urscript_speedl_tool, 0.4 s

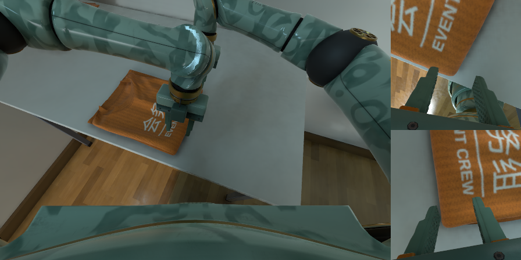R -5 377 371, -19 95 -24, -97 -13 22, 43. L -47 378 197, -18 96 -20, 97 14 -22, 46. Base. Head 0 63. Camera 469, 0 89 45, 100 0 0

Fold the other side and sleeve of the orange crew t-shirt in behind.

speedl(in_tool([0.007, -0.055, 0.036, -0.17, 0.29, 0.21]), a=5) # right
rq_move(148) # right
speedl(in_tool([0.015, 0.012, 0.035, 0.16, -0.22, 0.23]), a=5) # left
rq_move(149) # left
set_base([0.000, 0.000, 0.000])
set_head([0.00, 0.00])
